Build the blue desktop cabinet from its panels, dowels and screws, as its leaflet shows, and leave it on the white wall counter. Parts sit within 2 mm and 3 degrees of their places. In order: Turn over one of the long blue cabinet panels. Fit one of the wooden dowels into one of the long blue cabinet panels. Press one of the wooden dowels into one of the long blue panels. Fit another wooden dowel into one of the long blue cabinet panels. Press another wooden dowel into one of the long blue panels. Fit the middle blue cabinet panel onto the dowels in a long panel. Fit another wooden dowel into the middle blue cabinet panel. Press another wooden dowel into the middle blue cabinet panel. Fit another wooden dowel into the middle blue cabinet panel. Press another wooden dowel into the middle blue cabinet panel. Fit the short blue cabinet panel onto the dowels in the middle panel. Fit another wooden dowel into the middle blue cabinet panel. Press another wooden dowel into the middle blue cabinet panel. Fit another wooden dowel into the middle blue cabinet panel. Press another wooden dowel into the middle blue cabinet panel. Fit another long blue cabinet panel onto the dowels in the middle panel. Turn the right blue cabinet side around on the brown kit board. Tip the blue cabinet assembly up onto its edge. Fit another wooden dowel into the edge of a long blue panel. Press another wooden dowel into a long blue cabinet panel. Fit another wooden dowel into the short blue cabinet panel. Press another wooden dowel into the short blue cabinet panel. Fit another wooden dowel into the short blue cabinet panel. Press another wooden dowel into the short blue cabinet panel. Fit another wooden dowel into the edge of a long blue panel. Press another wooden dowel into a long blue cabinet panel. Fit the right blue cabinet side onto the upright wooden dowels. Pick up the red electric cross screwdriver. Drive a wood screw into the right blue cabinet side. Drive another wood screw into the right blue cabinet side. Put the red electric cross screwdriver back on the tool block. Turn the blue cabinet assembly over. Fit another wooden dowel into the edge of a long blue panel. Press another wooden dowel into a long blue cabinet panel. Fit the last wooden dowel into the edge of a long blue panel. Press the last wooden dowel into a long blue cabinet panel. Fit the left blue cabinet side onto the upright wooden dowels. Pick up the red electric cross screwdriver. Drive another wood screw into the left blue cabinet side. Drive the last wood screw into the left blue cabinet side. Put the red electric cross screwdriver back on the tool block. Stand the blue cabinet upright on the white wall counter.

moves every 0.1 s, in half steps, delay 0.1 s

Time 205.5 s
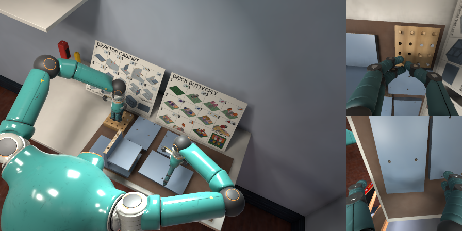C554 R540797390499600500546500589126t500413638i512586639m488586639e579721328 L469794453500600500540500592000t500508645i512491647m488497645e406700441

L472438416497500501500
L486440410e485442474
L500442406497500503500e500446473
L507442404496502501500e507450471
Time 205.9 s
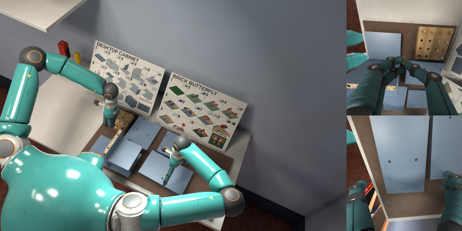C554 R540797390499600500546500589126t500413638i512586639m488586639e579721328 L463781434499600499540501592000t500508645i512491647m488497645e398687437

L510446400496502501500
L511444403497500501500
L509450411
L507458423496500501500
